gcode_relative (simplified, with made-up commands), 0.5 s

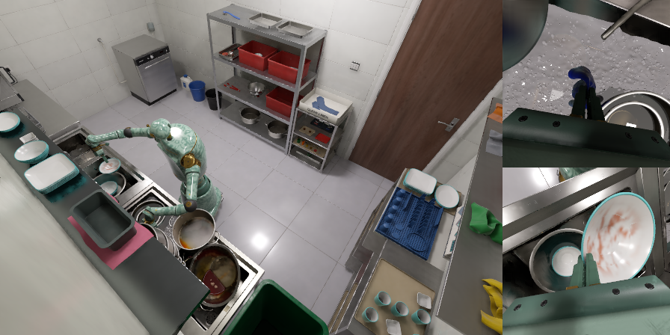R 516 -482 913, -1 41 -91, 11 91 41, 2. L 590 302 804, 36 7 -93, 19 -98 0, 6. Base. Camera 619 1387 2499, -46 -46 -76, -71 70 1

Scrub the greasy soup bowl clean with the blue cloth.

T1 G91 G1 X0.0 Y0.0 Z0.0 A0.0 B0.0 C0.0 S0.0
T2 G91 G1 X-9.1 Y-6.8 Z118.6 A0.0 B0.0 C0.0 S4.3
